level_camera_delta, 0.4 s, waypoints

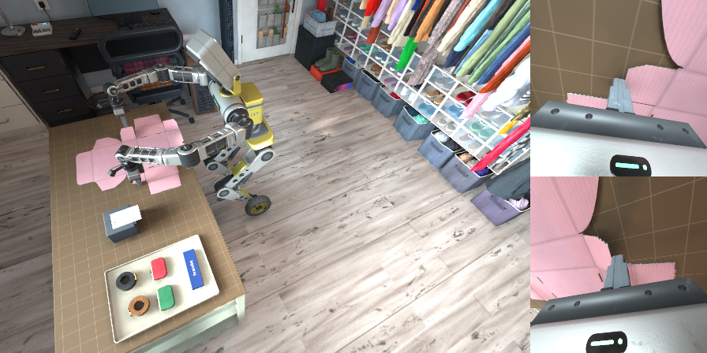R -722 1054 1128, 8 98 -19, -40 21 89, 0. L -556 1092 761, -1 100 -2, -41 1 91, 0. Base. Camera 1104, 5 80 60, 100 -6 0

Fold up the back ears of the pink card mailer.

R518486460486500494501 L498501503501500501501 B500500500
